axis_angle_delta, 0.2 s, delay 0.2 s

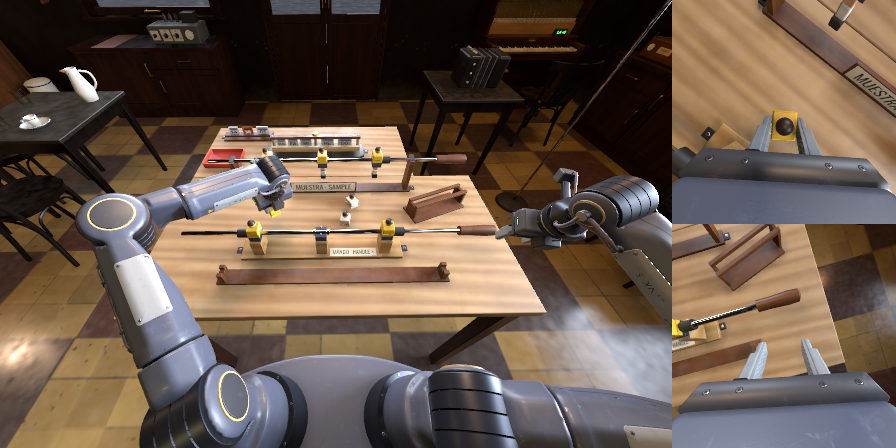R 394 -421 216, 42 -7 -91, -17 -99 0, 49. L 613 210 89, 35 24 -91, 56 -83 0, 33. Base. Head 0 50. Camera 50 -1 674, 64 0 -77, 0 -100 0

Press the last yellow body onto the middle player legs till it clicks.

right position: 0.0 0.0 0.0; rotation: 0.76 -0.24 -0.60 0.1
left position: -4.4 -6.5 5.9; rotation: 0.00 0.00 -1.00 13.4; gripper: 2.2
base: 0.0 0.0 0.0
